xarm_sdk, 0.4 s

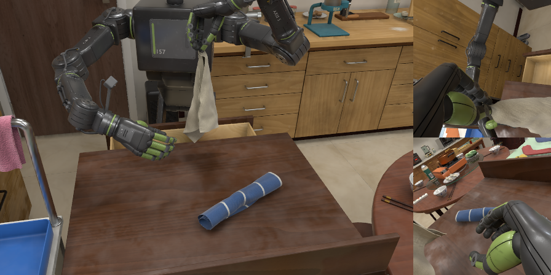R 571 49 946, -58 64 -50, 75 67 0, 30, tips 15 24 124, 21 69 125, 4 69 125, -12 70 122, -28 72 109. L 452 127 1165, 23 -28 -93, 49 86 -14, 0, tips 14 -38 125, 21 -51 126, 4 -47 126, -13 -47 122, -28 -49 110. Base. Camera 1407 209 1496, -84 -5 -54, -7 100 1
right.set_servo_cartesian([570.6, 48.8, 945.6, -179.6, -59.7, 131.3])
right.set_gripper_position(266)
right.move_thumb(14.9, 24.2, 124.1)
right.move_index(21.4, 69.2, 125.4)
right.move_middle(3.7, 69.2, 125.0)
right.move_ring(-12.4, 69.8, 121.6)
right.move_little(-27.6, 72.1, 109.3)
left.set_servo_cartesian([452.3, 127.4, 1165.1, -171.5, 19.8, 153.6])
left.set_gripper_position(0)
left.move_thumb(14.0, -38.5, 125.4)
left.move_index(21.3, -50.6, 125.7)
left.move_middle(4.3, -46.7, 125.6)
left.move_ring(-12.8, -46.9, 121.6)
left.move_little(-27.8, -49.1, 109.6)
base.move(0.0, 0.0, 0.0)

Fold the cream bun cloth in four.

right.set_servo_cartesian([565.6, 62.5, 948.3, -186.1, -61.0, 139.1])
right.set_gripper_position(203)
right.move_thumb(14.8, 28.2, 124.1)
right.move_index(21.2, 66.6, 125.4)
right.move_middle(3.7, 68.0, 125.0)
right.move_ring(-12.4, 65.8, 121.6)
right.move_little(-27.6, 68.1, 109.3)
left.set_servo_cartesian([452.1, 127.4, 1165.4, -171.5, 19.8, 153.6])
left.move_thumb(16.3, -53.3, 120.6)
left.move_index(20.3, -42.8, 123.3)
left.move_middle(4.1, -44.5, 124.3)
left.move_ring(-12.8, -46.8, 121.6)
left.move_little(-27.7, -49.1, 109.6)
